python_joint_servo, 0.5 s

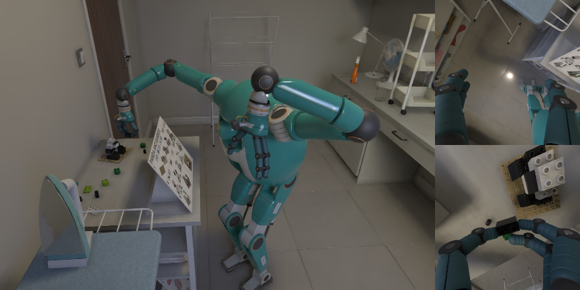R joints 67 100 -63 91 -77 72 -109, 438 -532 861, 0 1 -100, 45 -89 -1, 19, tips 0 -20 130, 12 22 132, -12 9 127. L joints 85 114 -28 117 -62 102 -52, 359 379 1152, 22 0 -97, 0 -100 0, 126, tips 0 75 145, 12 -74 147, -12 -74 147. Torso joints 430. Base. Camera 817 946 1618, -47 -73 -49, -84 54 -1
right.servo_j([1.173, 1.752, -1.105, 1.580, -1.349, 1.256, -1.902])
right.gripper.move(0.019)
right.move_thumb(0.000, -0.020, 0.130)
right.move_index(0.012, 0.022, 0.132)
right.move_middle(-0.012, 0.009, 0.127)
left.servo_j([1.487, 1.996, -0.494, 2.049, -1.075, 1.774, -0.905])
left.gripper.move(0.126)
left.move_thumb(0.000, 0.075, 0.145)
left.move_index(0.012, -0.074, 0.147)
left.move_middle(-0.012, -0.074, 0.147)
torso.move(0.430)
base.move(0.000, 0.000, 0.000)

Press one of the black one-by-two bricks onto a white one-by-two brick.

right.servo_j([1.290, 1.523, -1.070, 1.134, -1.421, 1.427, -2.152])
right.gripper.move(0.004)
right.move_thumb(0.000, -0.011, 0.125)
right.move_index(0.012, 0.007, 0.126)
left.servo_j([1.488, 1.997, -0.494, 2.049, -1.074, 1.774, -0.905])
